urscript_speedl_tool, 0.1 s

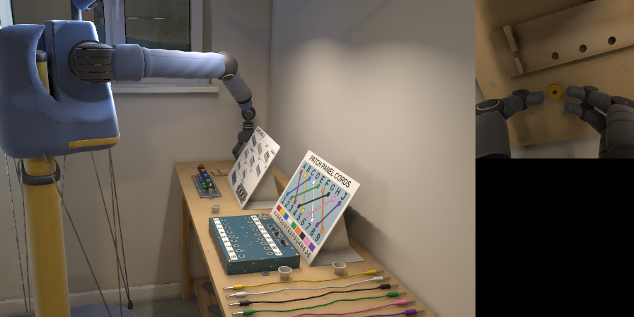R 65 676 2351, 0 100 -1, -100 0 -1, 33, tips 0 -28 159, 15 27 160, -15 27 160. Base. Camera 1566, 1 27 96, 100 -2 0

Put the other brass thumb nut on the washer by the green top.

speedl(in_tool([0.000, 0.000, 0.039, 0.00, 0.00, 0.00]), a=5)
rq_move(200)
set_thumb([0.000, 0.000, 0.000])
set_index([0.000, 0.000, 0.000])
set_middle([0.000, 0.000, 0.000])
set_base([0.000, 0.000, 0.00])
